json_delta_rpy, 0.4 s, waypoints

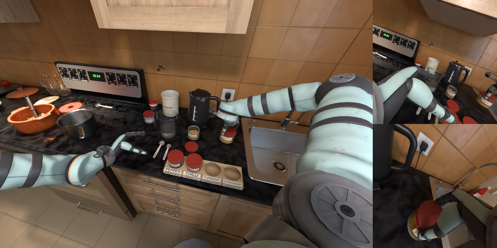R 421 -504 124, 11 1 -99, 13 -99 1, 68, tips 14 1 105, 18 82 106, 3 81 105. L 469 -90 206, -17 -91 -38, -98 21 -7, 81, tips 13 11 103, 18 -87 105, 3 -90 105. Base. Camera 87 -47 577, 67 -41 -62, -51 -86 2

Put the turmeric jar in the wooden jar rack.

{"right": {"position": {"x": -80.5, "y": 140.3, "z": -4.8}, "rotation": {"roll": 0.4, "pitch": 0.4, "yaw": 7.8}, "grip": 0.66, "thumb": {"thumb_x": 1.8, "thumb_y": 42.6, "thumb_z": -7.3}, "index": {"index_x": -1.4, "index_y": -26.3, "index_z": 0.9}, "middle": {"middle_x": 1.2, "middle_y": -19.9, "middle_z": -2.3}}, "left": {"position": {"x": 0.2, "y": 0.1, "z": -0.1}, "thumb": {"thumb_x": 0.5, "thumb_y": 0.1, "thumb_z": -0.4}, "index": {"index_x": 0.1, "index_y": -2.2, "index_z": -0.2}, "middle": {"middle_x": 0.0, "middle_y": -0.6, "middle_z": 0.3}}, "base": {"forward": 0.1, "left": 0.1, "turn_left": 0.0}}
